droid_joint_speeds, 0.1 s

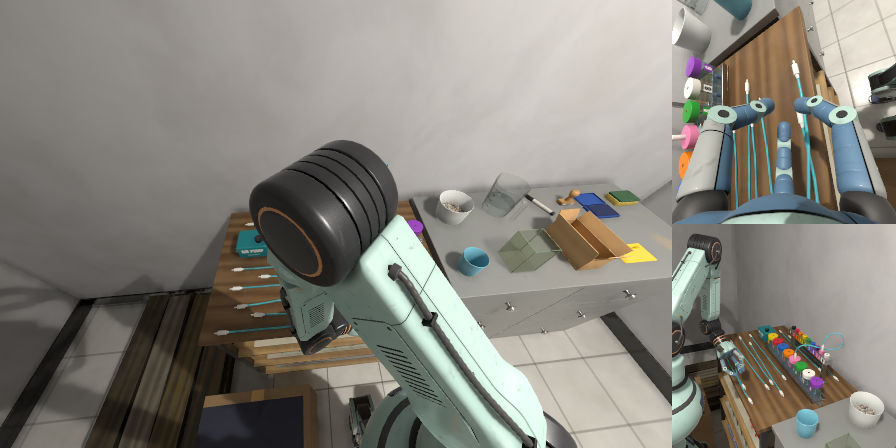R joints -47 39 138 -67 55 -13, 268 55 895, 30 -72 -63, -50 44 -75, 27, tips 0 -21 146, 19 11 147, -19 11 147. Torso joints 303. Base. Head -6 50. Camera 47 202 1552, 64 -7 -77, -11 -99 0

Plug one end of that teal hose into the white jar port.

[0.43, 0.43, 0.01, -0.43, 0.06, 0.99, 0.81, 0.000, 0.000, 0.000, 0.000, 0.000, 0.000, 0.000, 0.000, 0.000, 0.000, 0.000, 0.000, 0.00, 0.00, 0.00]
